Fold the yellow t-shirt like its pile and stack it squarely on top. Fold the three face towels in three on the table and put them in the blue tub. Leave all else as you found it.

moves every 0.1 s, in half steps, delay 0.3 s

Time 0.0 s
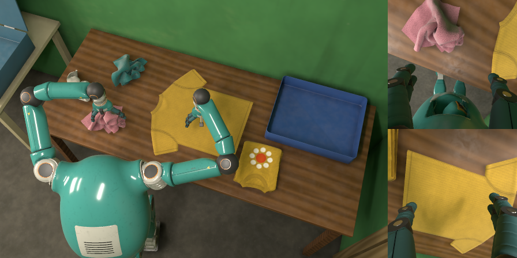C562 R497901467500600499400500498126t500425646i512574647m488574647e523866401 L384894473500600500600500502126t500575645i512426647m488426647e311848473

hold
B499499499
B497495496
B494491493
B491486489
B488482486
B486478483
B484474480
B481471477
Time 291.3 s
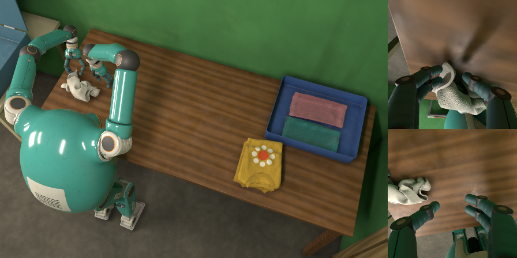C562 R375892522500600500587500450045t500468645i512531647m488531647e426797480 L317935568495585448600500492033t500526645i512476647m488476647e293856536

Lt500496500i500505500m500505500
Lt500496500i500505500m500505500
Lt500496500i500505500m500505500
Lt500496500i500505500m500505500
Lt500496500i500505500m500505500
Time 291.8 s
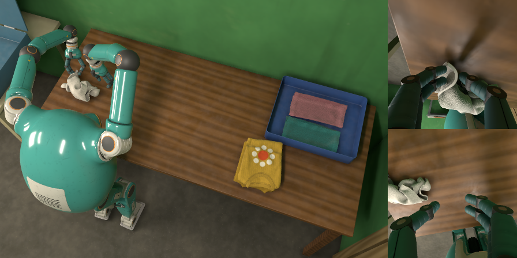C562 R375892522500600500587500450045t500468645i512531647m488531647e426797480 L317935568495585448600500492020t500520645i512483647m488483647e293856536

Lt500496500i500505500m500505500
Lt500496501i500505500m500505500
Lt500496501i500505500m500505500
Lt500496500i500505500m500505500
Lt500494500i500505500m500506500
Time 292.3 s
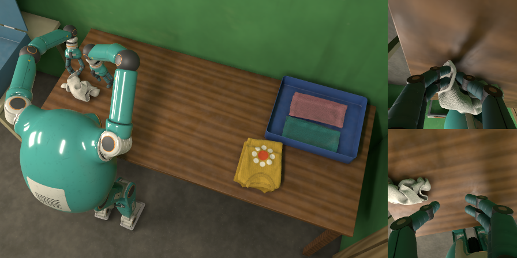C562 R375892522500600500587500450045t500468645i512531647m488531647e426797480 L317935568495585448600500492007t500514645i512490647m488490647e293856536

Lt500494500i500506500m500506500
Lt500494499i500506499m500506499
Lt500493497m500506497
Lt500483492i500513494m500514494
Lt500475486i500520489m500520489
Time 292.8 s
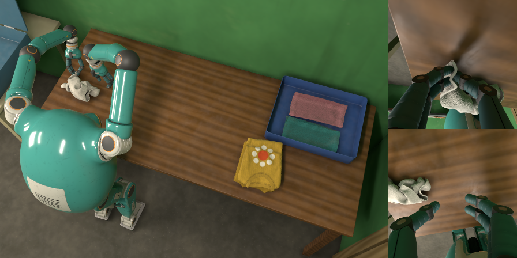C562 R375892522500600500587500450045t500468645i512531647m488531647e426797480 L317935568495585448600500492000t500510647i512494648m488494648e293856536

Lt500472484i500522488m500522488
L503500500
Lt500474485
L503500500
hold
L502500499
L502500499
L503500500
hold
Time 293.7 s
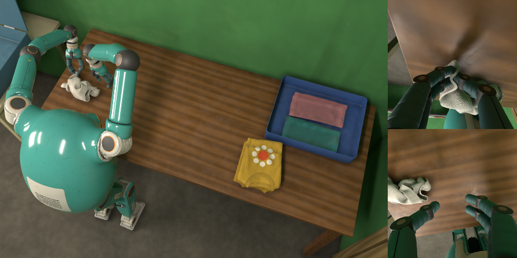C562 R375892522500600500587500450045t500468645i512531647m488531647e426797480 L318935568495585448600500492000t500509646i512496647m488496647e294856536

L503500500499500498500
hold
hold
hold
hold
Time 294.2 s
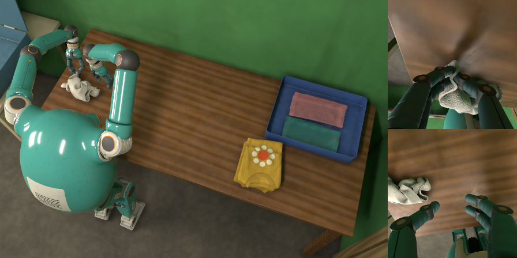C562 R375892522500600500587500450045t500468645i512531647m488531647e426797480 L319934568496585447600500492000t500509646i512496647m488496647e294856536

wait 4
R506496498510492502500 L503474495508496501500e472454501
R509490495520486504500 L505446488515492503500
R511486491522482505500 L505430485520490504500
R511490491522482505500 L507436484518490503500
R510490494524482506500 L507436486520490502500i500520489
R510490494524482506500 L507436486520490502500
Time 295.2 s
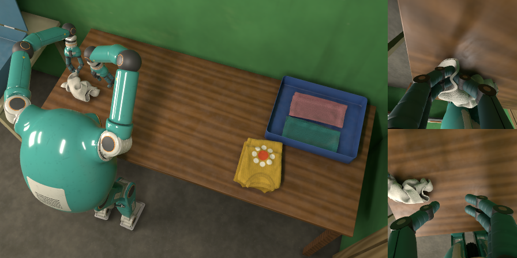C562 R377890522497600509590506456045t500468645i512531647m488531647e428794478 L320927567497588453600502496000t500508646i512496647m488496647e288848536

R512490492522482505500 L507436486518490503500
R510490494521484503500e519482473 L507440486515490503500
R507494496513490502500e515492484 L505462490510494502500
R502498499e506498495
Re502498499
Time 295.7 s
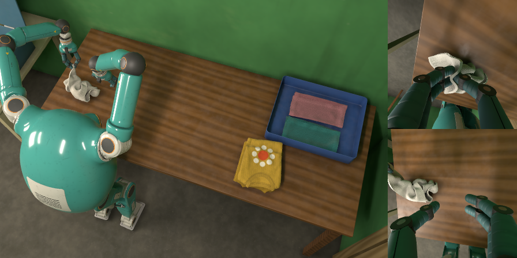C562 R379888520490595529595518475045t500468645i512531647m488531647e434787470 L322910563498595470600504506000t500508646i512497647m488496647e276831532

R498500501500500500500
hold
hold
hold
R503500500
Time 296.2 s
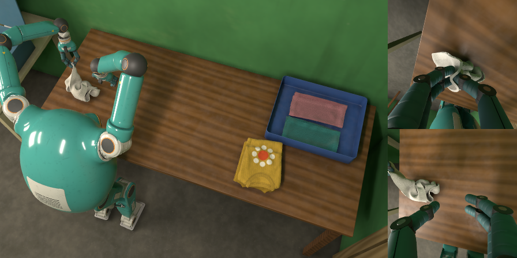C562 R379887520488594532596520478045t500468645i512531647m488531647e436786468 L322907562498596473600504507000t500508646i512497647m488496647e273827530

hold
hold
hold
R507496499510490502500e526504491 L506474495507494499500
R516490497520480504500e553510482 L514446488514486501500
R520484496524476506500e557510475 L518434484517484501500
